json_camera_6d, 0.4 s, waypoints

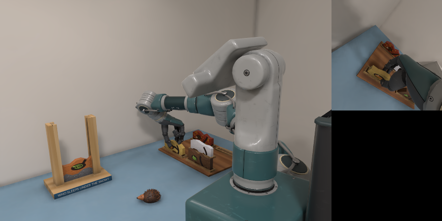R 34 133 1245, 13 97 21, 80 -23 55, 23, tips 16 27 125, 24 65 126, 7 66 126, -10 40 66, -21 39 59. Base. Camera 516, -3 -96 -27
{"arm": {"position": [0.034, 0.133, 1.245], "rotation": [-0.582, -0.094, 0.808, 0.802, -0.230, 0.551], "gripper": 0.023, "thumb": [0.016, 0.027, 0.125], "index": [0.024, 0.065, 0.126], "middle": [0.007, 0.066, 0.126], "ring": [-0.010, 0.040, 0.066], "little": [-0.021, 0.039, 0.059]}, "base": [0.000, 0.000, 0.000]}

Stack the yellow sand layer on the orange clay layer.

{"arm": {"position": [0.034, 0.144, 1.248], "rotation": [-0.584, -0.100, 0.806, 0.802, -0.225, 0.553], "gripper": 0.005, "thumb": [0.015, 0.035, 0.124], "index": [0.024, 0.052, 0.126], "middle": [0.007, 0.056, 0.125], "ring": [-0.010, 0.040, 0.065], "little": [-0.021, 0.039, 0.059]}, "base": [0.000, 0.000, 0.000]}
